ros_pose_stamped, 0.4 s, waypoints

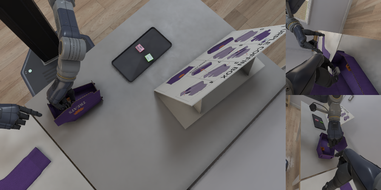R 414 -143 102, 5 8 -100, 51 85 9, 71, tips 15 -12 123, 15 105 124, 6 43 74, -10 40 66, -22 39 59. L 456 0 67, 50 -3 -87, 8 100 1, 7, tips 14 -32 125, 15 -64 126, 7 -44 66, -10 -42 59, -22 -41 53. Base. Camera 758 126 916, -22 14 -97, 54 84 0
right_pose: {position: {x: 0.4141, y: -0.1432, z: 0.1023}, orientation: {x: 0.266, y: 0.963, z: 0.044, w: 0.012}}
right_gripper: {position: 0.0714}
right_thumb: {thumb_x: 0.0154, thumb_y: -0.0120, thumb_z: 0.1230}
right_index: {index_x: 0.0150, index_y: 0.1055, index_z: 0.1238}
right_middle: {middle_x: 0.0063, middle_y: 0.0432, middle_z: 0.0744}
right_ring: {ring_x: -0.0099, ring_y: 0.0405, ring_z: 0.0658}
right_little: {little_x: -0.0217, little_y: 0.0387, little_z: 0.0594}
left_pose: {position: {x: 0.4560, y: 0.0004, z: 0.0669}, orientation: {x: 0.041, y: 0.966, z: -0.005, w: 0.257}}
left_gripper: {position: 0.0073}
left_thumb: {thumb_x: 0.0141, thumb_y: -0.0319, thumb_z: 0.1246}
left_index: {index_x: 0.0151, index_y: -0.0643, index_z: 0.1255}
left_middle: {middle_x: 0.0067, middle_y: -0.0441, middle_z: 0.0655}
left_ring: {ring_x: -0.0104, ring_y: -0.0418, ring_z: 0.0586}
left_little: {little_x: -0.0216, little_y: -0.0410, little_z: 0.0532}
base: {forward: 0.0000, left: 0.0000, turn_left: 0.000}

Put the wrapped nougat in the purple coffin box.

right_pose: {position: {x: 0.4140, y: -0.1430, z: 0.1023}, orientation: {x: 0.266, y: 0.963, z: 0.044, w: 0.012}}
right_gripper: {position: 0.0715}
right_thumb: {thumb_x: 0.0153, thumb_y: -0.0122, thumb_z: 0.1229}
right_index: {index_x: 0.0157, index_y: 0.1056, index_z: 0.1241}
right_middle: {middle_x: 0.0063, middle_y: 0.0432, middle_z: 0.0745}
right_ring: {ring_x: -0.0100, ring_y: 0.0398, ring_z: 0.0652}
right_little: {little_x: -0.0215, little_y: 0.0387, little_z: 0.0595}
left_pose: {position: {x: 0.4647, y: -0.0082, z: 0.0237}, orientation: {x: 0.043, y: 0.965, z: -0.007, w: 0.260}}
left_gripper: {position: 0.0000}
left_thumb: {thumb_x: 0.0150, thumb_y: -0.0396, thumb_z: 0.1222}
left_index: {index_x: 0.0161, index_y: -0.0559, index_z: 0.1233}
left_middle: {middle_x: 0.0066, middle_y: -0.0451, middle_z: 0.0635}
left_ring: {ring_x: -0.0104, ring_y: -0.0428, ring_z: 0.0566}
left_little: {little_x: -0.0216, little_y: -0.0420, little_z: 0.0512}
base: {forward: 0.0000, left: -0.0001, turn_left: 0.000}
